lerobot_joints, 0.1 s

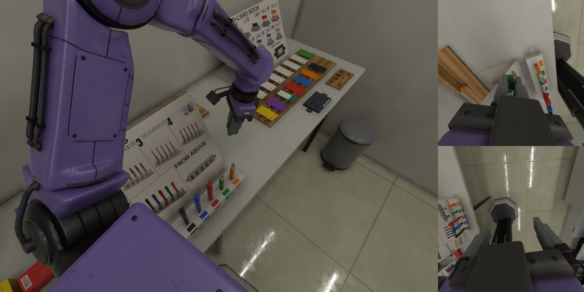R joints 170 39 41 112 -1 -107 80, 380 -188 416, 0 0 -100, 0 -100 0, 94. L joints 147 9 8 104 -5 -63 -6, 477 259 184, -13 12 -98, -65 -76 0, 17. Torso joints 766. Base. Head 36 54. Camera 109 43 672, 47 35 -81, 59 -81 0
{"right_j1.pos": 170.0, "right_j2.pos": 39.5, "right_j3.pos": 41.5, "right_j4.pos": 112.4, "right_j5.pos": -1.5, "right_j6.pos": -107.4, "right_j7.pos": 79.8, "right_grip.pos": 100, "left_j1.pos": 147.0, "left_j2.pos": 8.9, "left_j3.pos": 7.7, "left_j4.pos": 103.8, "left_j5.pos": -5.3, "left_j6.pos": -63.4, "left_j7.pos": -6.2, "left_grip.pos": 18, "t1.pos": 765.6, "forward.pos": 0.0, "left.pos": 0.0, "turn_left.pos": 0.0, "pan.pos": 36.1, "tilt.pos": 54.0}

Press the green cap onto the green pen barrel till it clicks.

{"right_j1.pos": 170.0, "right_j2.pos": 39.5, "right_j3.pos": 41.5, "right_j4.pos": 112.4, "right_j5.pos": -1.5, "right_j6.pos": -107.3, "right_j7.pos": 79.8, "right_grip.pos": 100, "left_j1.pos": 154.0, "left_j2.pos": 4.5, "left_j3.pos": 9.6, "left_j4.pos": 115.3, "left_j5.pos": 0.6, "left_j6.pos": -60.1, "left_j7.pos": 4.4, "left_grip.pos": 0, "t1.pos": 765.6, "forward.pos": 0.0, "left.pos": 0.0, "turn_left.pos": 0.0, "pan.pos": 35.9, "tilt.pos": 53.9}
